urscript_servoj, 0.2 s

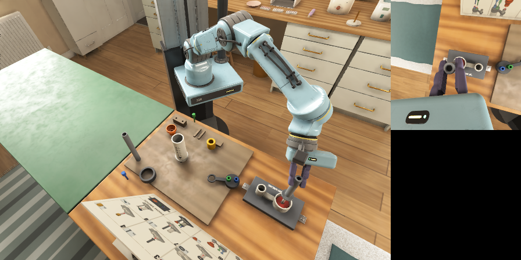R joints -4 51 6 56 -57 54 -131, 824 7 190, 56 -36 -75, -55 -83 -1, 16. Torso joints 476. Camera 978 -270 701, -62 14 -77, 31 95 -8
servoj([-0.0724, 0.8940, 0.1040, 0.9784, -1.0026, 0.9476, -2.2843])
rq_move(199)
set_torso([0.476])

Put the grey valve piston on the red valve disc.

servoj([-0.0720, 0.8955, 0.1012, 0.9907, -1.0042, 0.9337, -2.2698])
rq_move(253)
